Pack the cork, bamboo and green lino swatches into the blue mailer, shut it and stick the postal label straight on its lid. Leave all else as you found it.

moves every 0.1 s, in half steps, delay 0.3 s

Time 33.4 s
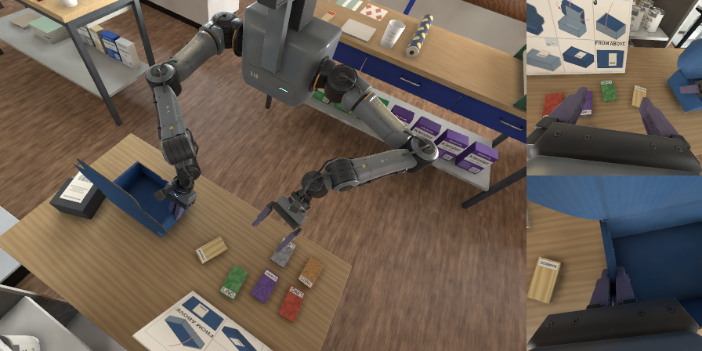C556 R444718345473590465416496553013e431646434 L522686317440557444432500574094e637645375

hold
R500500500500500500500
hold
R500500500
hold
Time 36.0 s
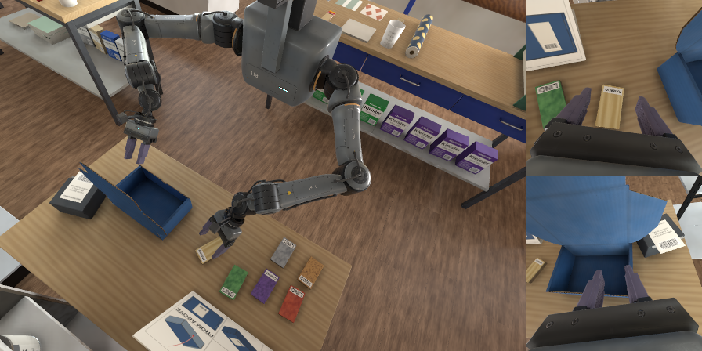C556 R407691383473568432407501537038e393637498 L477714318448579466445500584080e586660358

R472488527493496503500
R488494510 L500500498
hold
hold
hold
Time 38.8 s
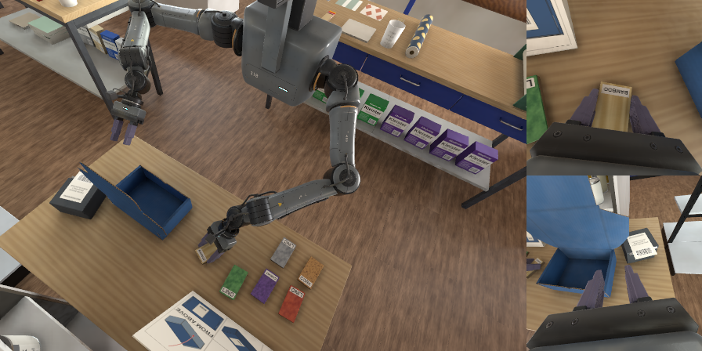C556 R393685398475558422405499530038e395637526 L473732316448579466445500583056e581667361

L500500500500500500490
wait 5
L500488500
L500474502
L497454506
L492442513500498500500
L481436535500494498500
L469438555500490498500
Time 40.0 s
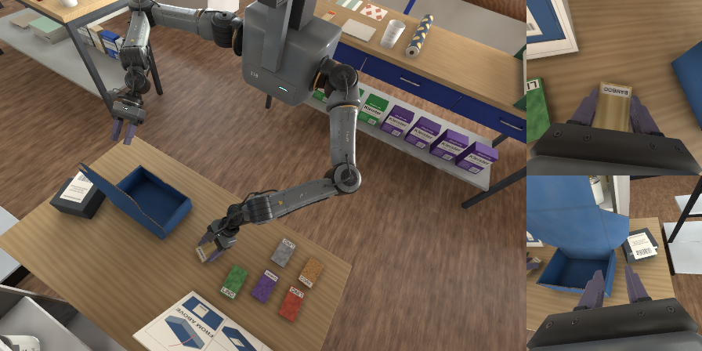C556 R393685398475558422405499530038e395637526 L473728317448579466445500583055e582666360

L463440568500488500500
L460440574500486500500
L460440574500486500500
L458444570500486500500
L452454562500486498500e418466505
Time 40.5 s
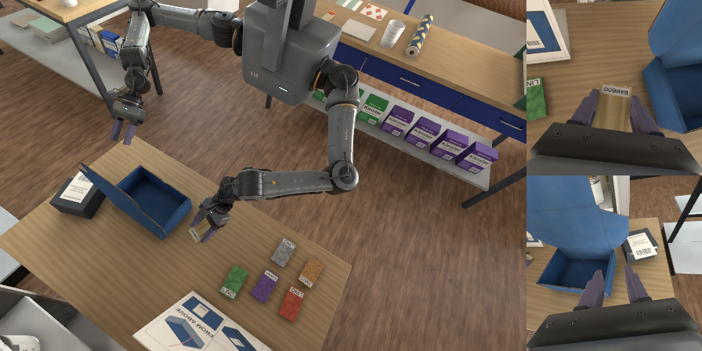C556 R393685398475558422405499530038e395637526 L467710330451579462438500579055e577661359

L445462555500488498500e410462512
L437474545500488500500e411468520
L430486536500486500500e409478530
L422496524500486500500
L416506515500486500500
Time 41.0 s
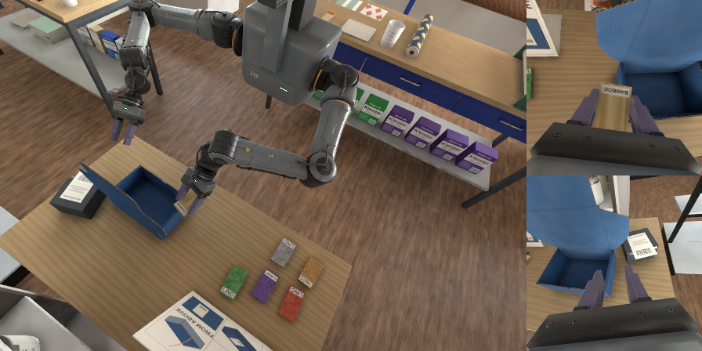C556 R393685398475558422405499530038e395637526 L454697347456579456429500571055e557654360

L409518505500488500500
L404526500500488500500
L405526496500488502500
L413524496498488502500
L436518496498492502500
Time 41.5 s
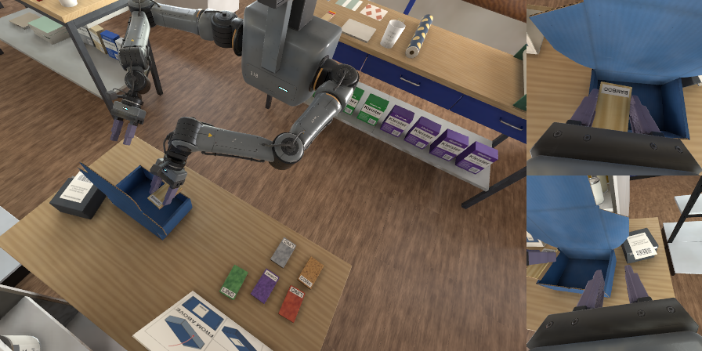C556 R393685398475558422405499530038e395637526 L431700352463579452421500561055e532649372

L460510498500496502500
L482504497
hold
hold
hold
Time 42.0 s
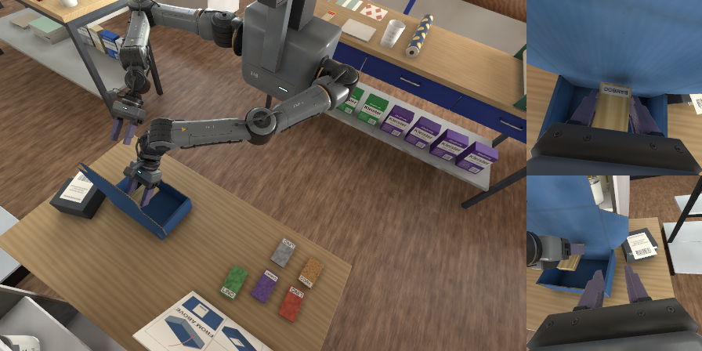C556 R393685398475558422405499530038e395637526 L413704352467579449416500554055e512645391

L500524502
L499546504
L499556504
L500558502
L500560500
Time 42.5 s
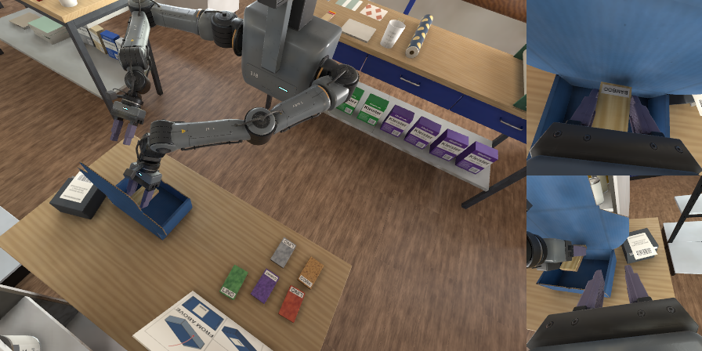C556 R393685398475558422405499530038e395637526 L413708352467579449416500554055e512646392

L500556500
L500548500
L500540500e500528512
L500530500e503526507
L500522500e503518505
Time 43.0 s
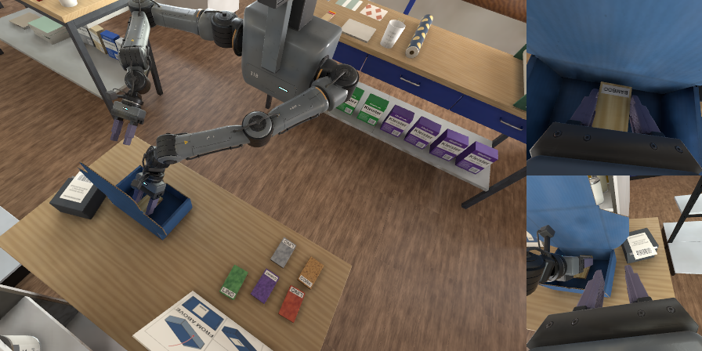C556 R393685398475558422405499530038e395637526 L413724352467579449416500554055e511653396

L500514500e504514503
L500508500500500500515e502510502
hold
L500500500
hold
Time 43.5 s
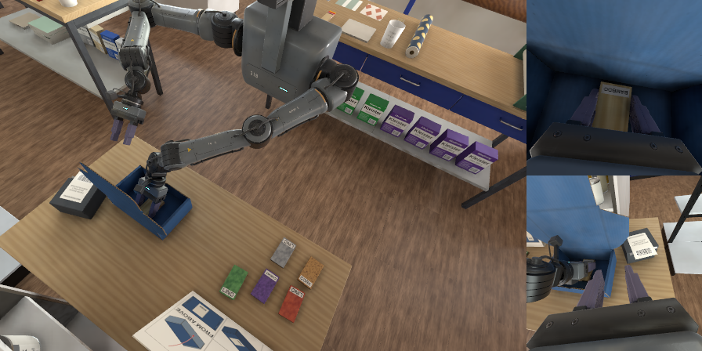C556 R393685398475558422405499530038e395637526 L413731352467579449416500554055e511659398

hold
hold
L500486500
L500470500
L500444498
L502424498
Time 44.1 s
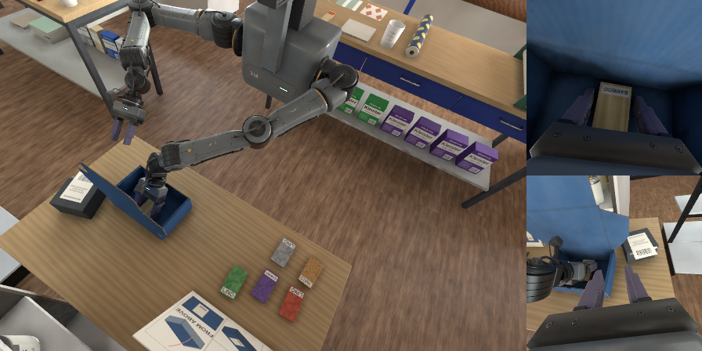C556 R393685398475558422405499530038e395638526 L413731352467579449416500554070e512659398

L509416498498500500500
L523422496498498500510
L546436492498498502500
L568452486498498502500
L587468482496498501500
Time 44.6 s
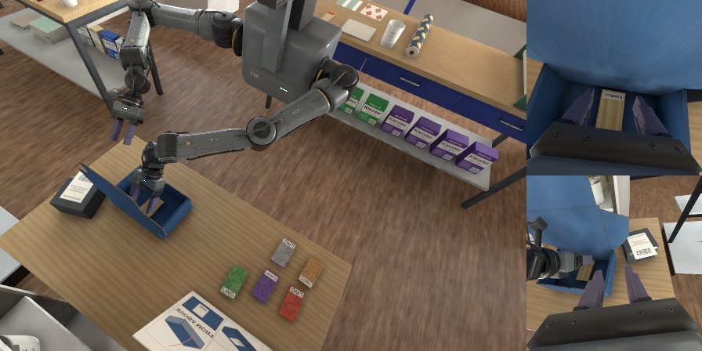C556 R393685398475558422405499530038e395638526 L414715352466579448416500554070e514653391

L597476482496498501500
L601480482496496501500
L599478480495496503500
L596482477495498503500e576478451
L593490473496496501500e580442444
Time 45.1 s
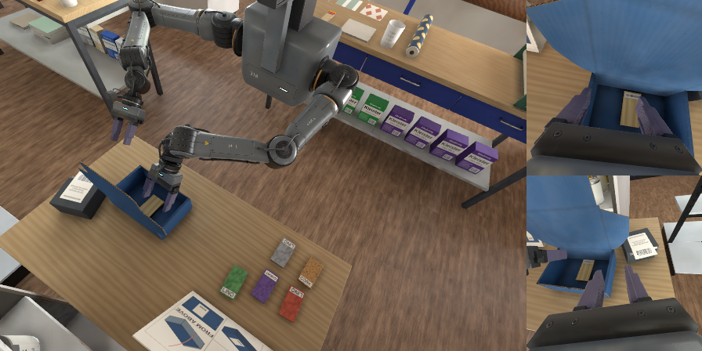C556 R393685398475558422405499530038e395638526 L433702348466576445415500553080e531657375

L590496464496496501500e580440454
L587502459496496501500e585444459
L582506452496498501500e587444468
L577510445496498501500e588468478
L571518436496498501500e588494486
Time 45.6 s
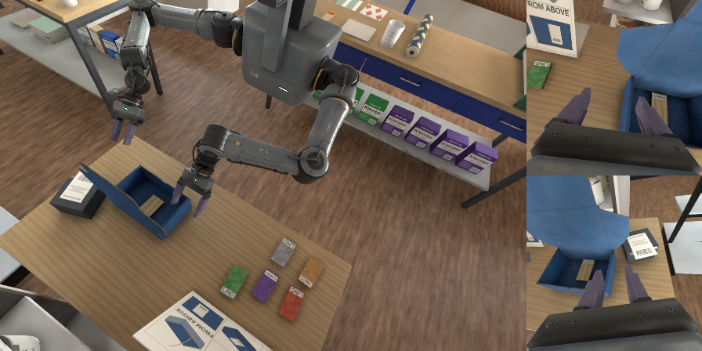C556 R393685398475558422405499530038e395637526 L459697341465571440414500550080e553650361

L566526433496498501500e587518494
L561530426495498503500e586522500
L558532421495498503500
L556532417495498503500
L556532417493498505500
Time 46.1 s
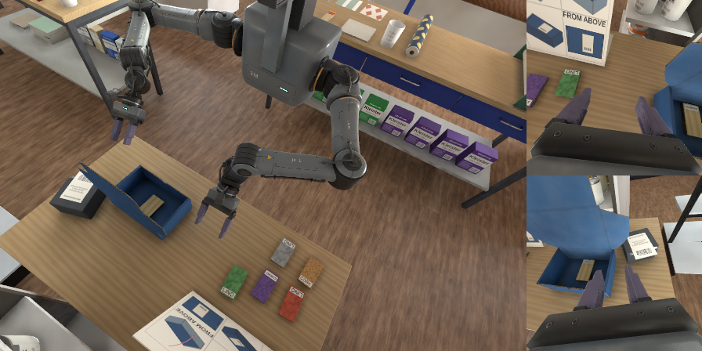C556 R393685398475558422405499530038e395637526 L479701325465568436413501548080e577645355

L554534421493498505500
L551532426495498503500
L537522444
L523514466498498502500
L511508484
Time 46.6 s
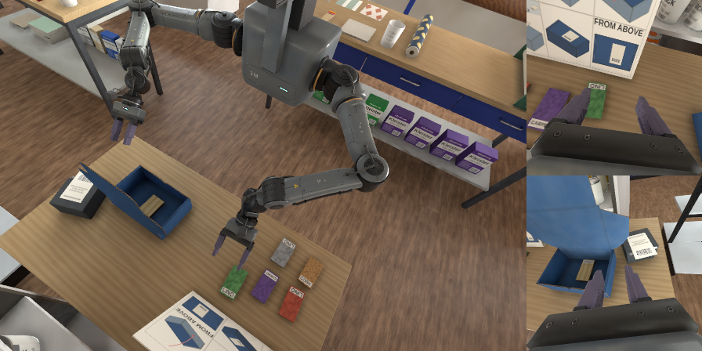C556 R393685398475558422405499530038e395637526 L494710302464563431411500546080e595648356

hold
hold
hold
L497508495
L496518491
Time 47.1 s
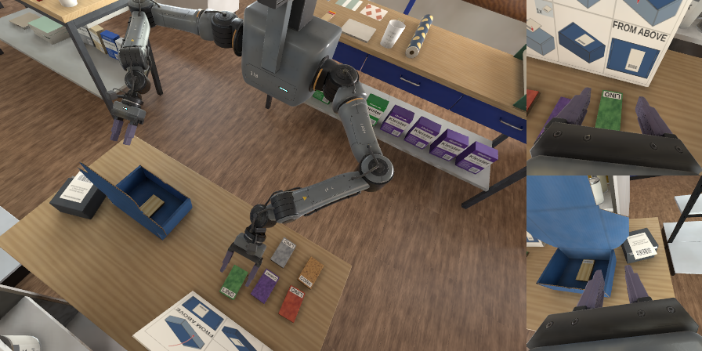C556 R393685398475558422405499530038e395637526 L500714293465562430411500545080e599649357

L492534486
L490546480
L489550482
L492546486
L496538491
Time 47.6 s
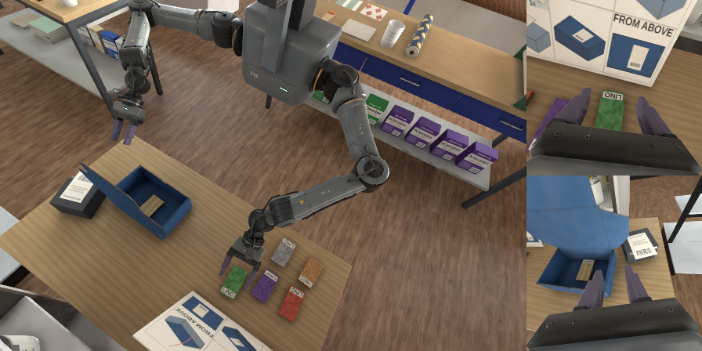C556 R393685398475558422405499530038e395637526 L499718291465562430411500545080e596650357

L499530496
L500520500
L500514502
hold
hold
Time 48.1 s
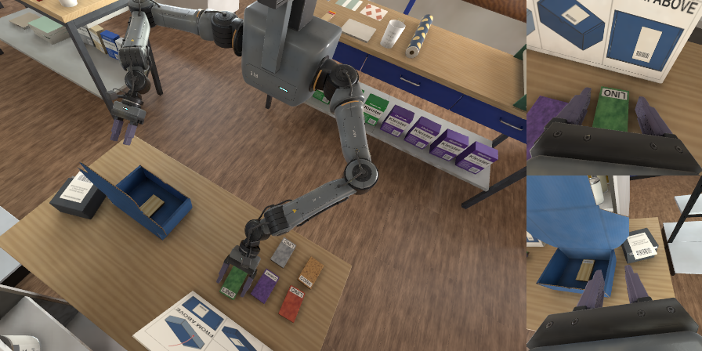C556 R393685398475558422405499530038e395637526 L497730288465562430411500545080e591656357

L500500498500500500460
L500500498500500500460
L500500498500500500460
hold
L500500500
L500500502500500500460
L500500500500500500460
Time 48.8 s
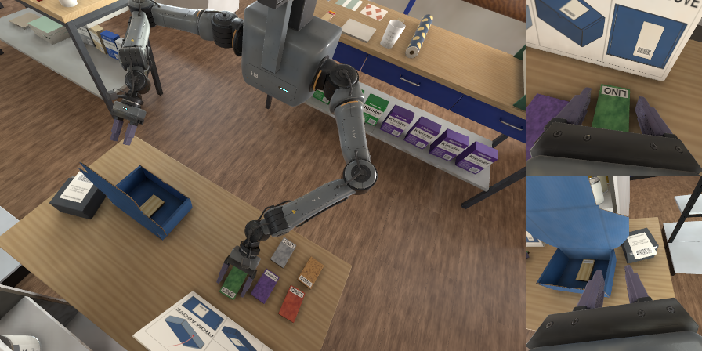C556 R393685398475558422405499530038e395637526 L497731288465562430411500545073e591656358

L500500500500500500490
L500500500500500500490
L500500500500500500490
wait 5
L500490500e504490499
L500476500e505484497
L497458504500502500500e511478496
L491446515500506500500
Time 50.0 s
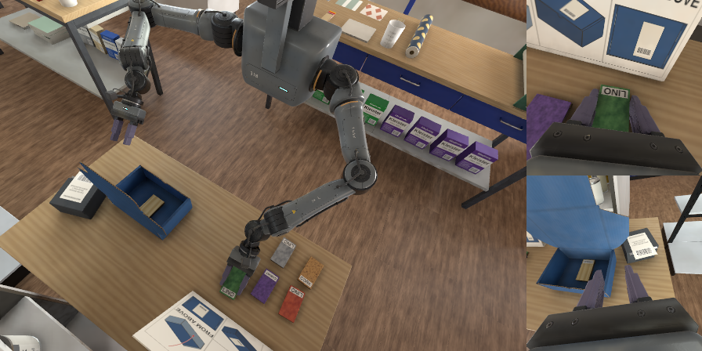C556 R393685398475558422405499530038e395637526 L497731288465562430411500545055e591656358

L477444536500514500500
L461450558500524500500
L452454572500530500500
L449454578500532500500
L449456578500532500500
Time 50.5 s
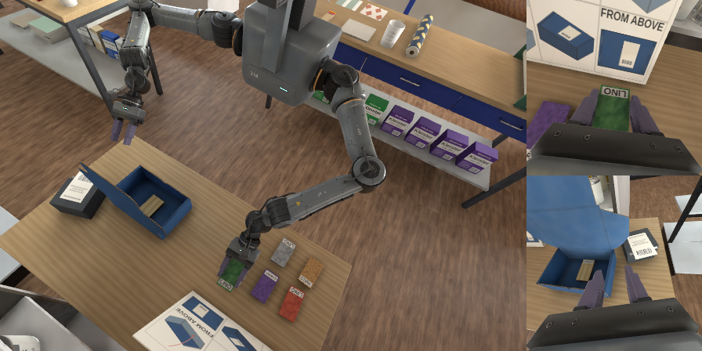C556 R393685398475558422405499530038e395637526 L494718294459562433415500552055e594651357

L446456579500532500500
L446456581502532500500e495476495
L446458581502534500500
L445462577500534500500
L442468572500532500500
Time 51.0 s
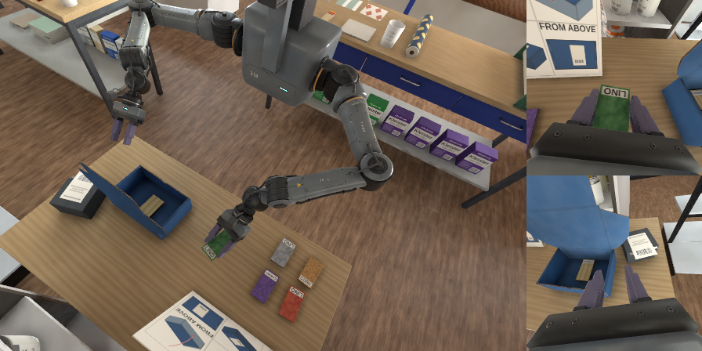C556 R393685398475558422405499530038e395637526 L480706316441562448434500575055e596646356

L436476567500532500500
L431478562500532500500
L426486555500534500500
L423494551502534500500e442494497
L418502546502532500500e433496500
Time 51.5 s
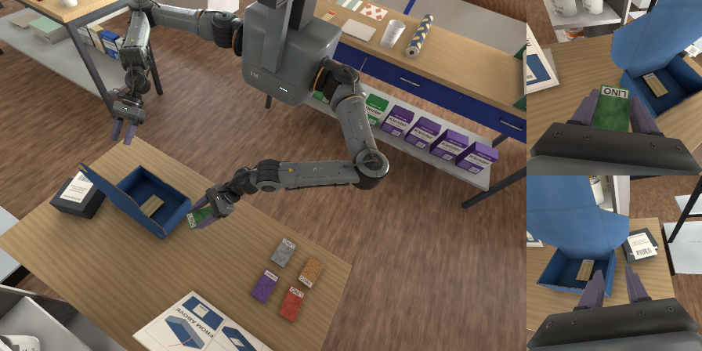C556 R393685398475558422405499530038e395638526 L464697336428562469461500592055e590642355

L415506541500532500500e422500504
L410512536500532500500e419504509
L407516531500532502500
L407520529500532502500
L407522527500532500500
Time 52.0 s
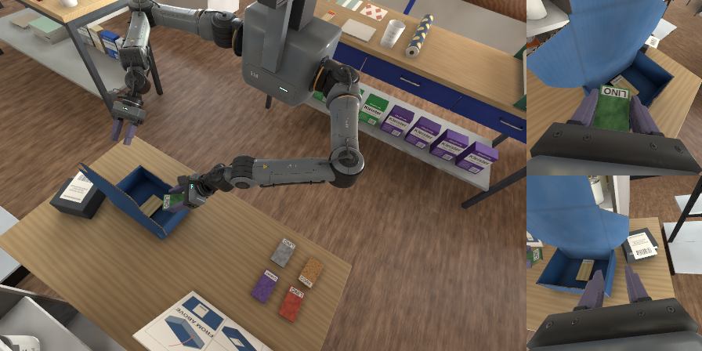C556 R393685398475558422405499530038e395638526 L441697350422562494492500600055e572641355

L412522526500530500500
L420518526500526500500
L442514518500520500500
L466508510498512500500
L486504501
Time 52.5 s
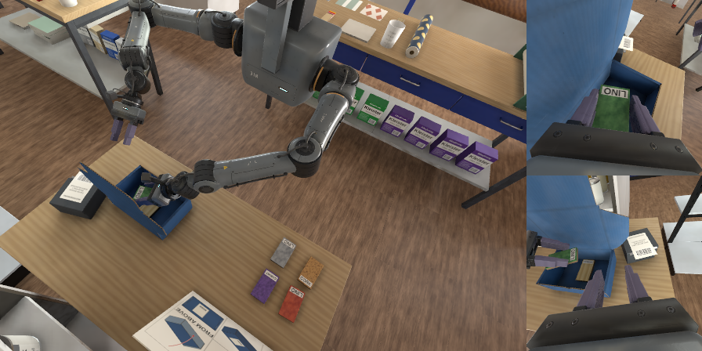C556 R393685398475558422405499530038e395638526 L416703358423562518522499597055e544643363

L496500499
L500500498500500500500
hold
hold
L500524500
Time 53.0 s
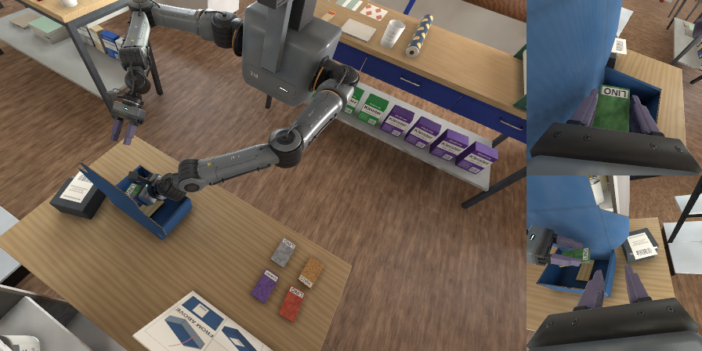C556 R393685398475558422405499530038e395638526 L409704360425562523530500595055e532644371

L500550500
L500564502
L498564502
L498558500
L500548500
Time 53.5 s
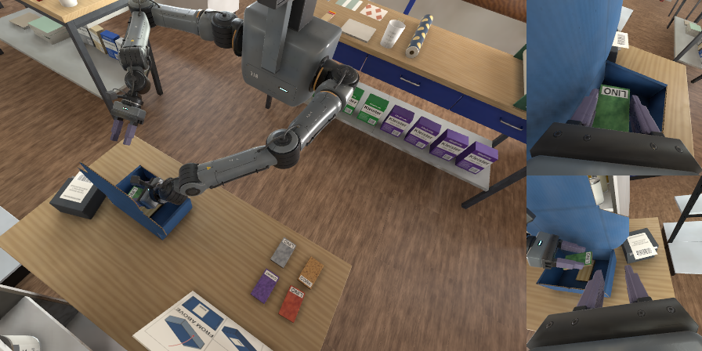C556 R393685398475558422405499530038e395638526 L409711360425562524530500595055e530647372

L500538498
L500528500
L500518500
L500508500500500500515
L500504500
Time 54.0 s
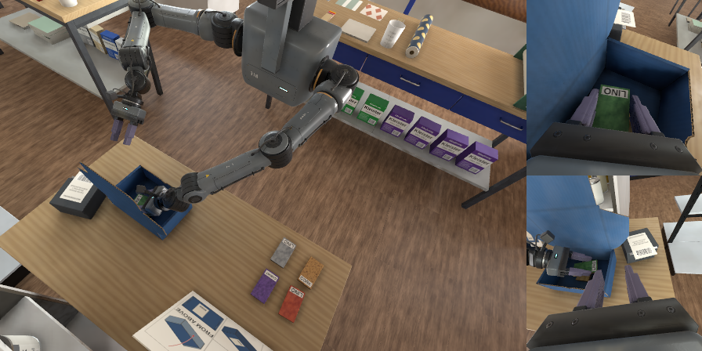C556 R393685398475558422405499530038e395638526 L409725360425562524530500595055e526655378

hold
hold
hold
hold
hold
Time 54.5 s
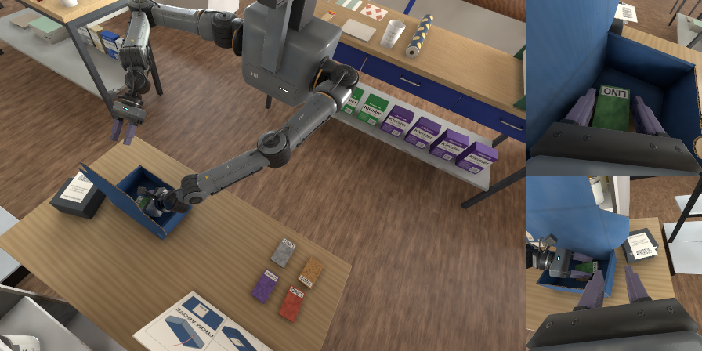C556 R393685398475558422405499530038e395638526 L409727360425562524530500595070e525657380

hold
L500486500
L500470500
L500444498
L505426497500498500510
L518426493500496500500
L535436488500492500500
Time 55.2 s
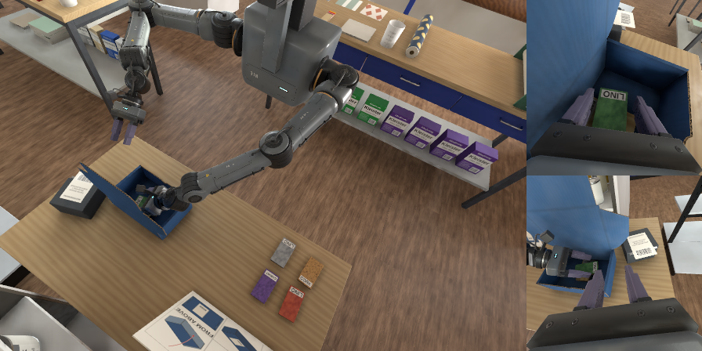C556 R393685398475558422405499530038e395638526 L409722360425562524530500595070e527655378

L561456481500488500500
L580474474502484500500
L593484469502480500500
L598488468500478500500
L597492469500478500500
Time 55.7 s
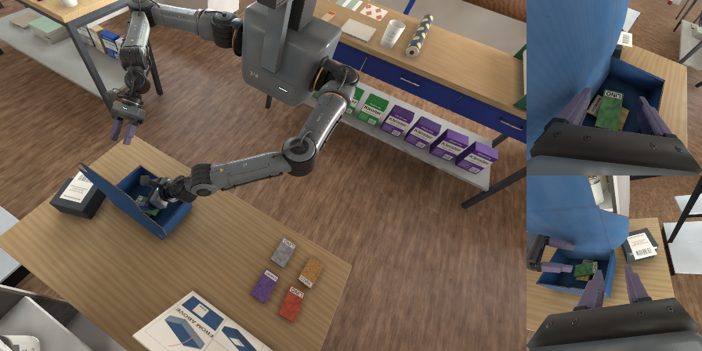C556 R393685398475558422405499530038e395638526 L419706357423562517522500598080e541645365

L597492469500480500500
L598492468500480500500
L600492466500478500500
L600492466502478500500
L600492468502478500500
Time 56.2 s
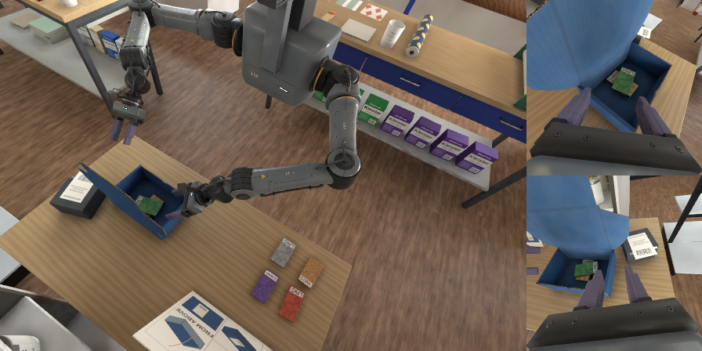C556 R393685398475558422405499530038e395638526 L446702347421562501501501600080e571644355

L598494468500478500500
L598496466500478500500e588486519
L600498466500480500500
L600502468500480498500
L600506468500478498500
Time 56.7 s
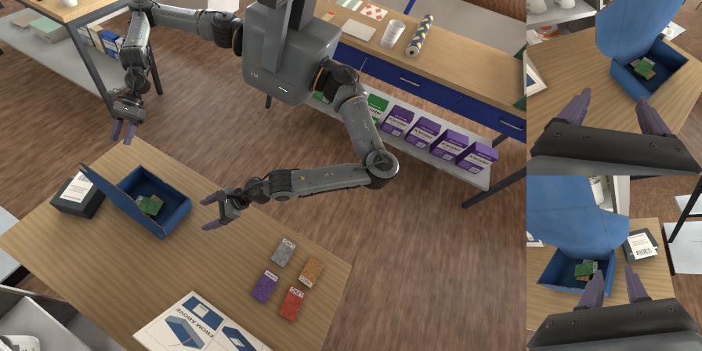C556 R393685398475558422405499530038e395638526 L474700337423561484479500598080e599643356

L598508468500478500500
L600512466500478500500
L600514466500478500500
L602516468500478500500
L600518468500478500500
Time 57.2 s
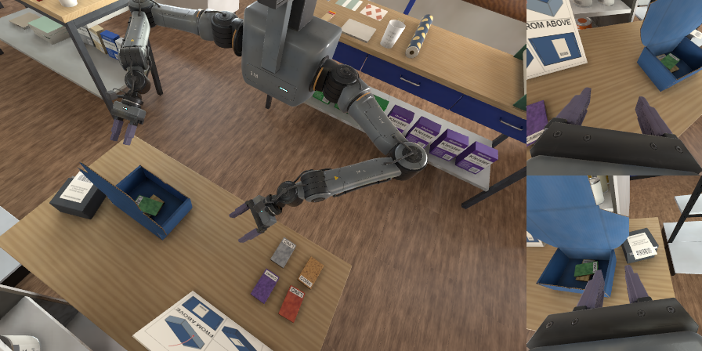C556 R393685398475558422405499530038e395638526 L502701328428562468460500591080e622641364

L600520468500478500500
L600518468500478500500
L602518468500478500500
L602520468500478500500
L602520468500478500500
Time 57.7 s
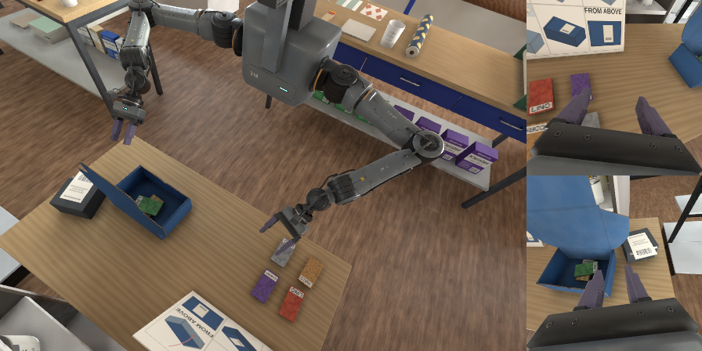C556 R393685398475558422405499530038e395638526 L527705319435562455443500582080e640640377

L600518468500478500500
L597516469500478500500
L591516472500480500500
L567512478500484500500
L539508487500490500500
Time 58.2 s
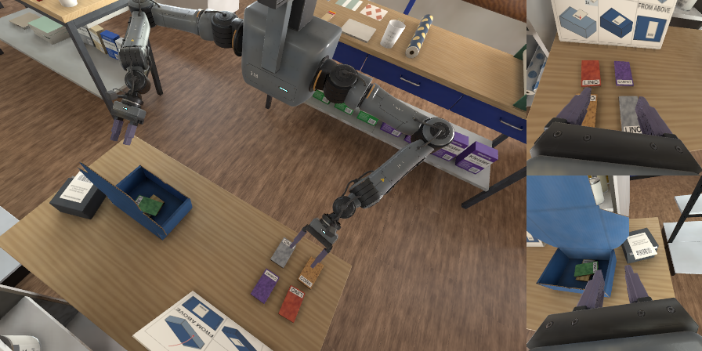C556 R393685398475558422405499530038e395638526 L558711309447562441426500567080e650637389

L518504493
hold
hold
hold
hold
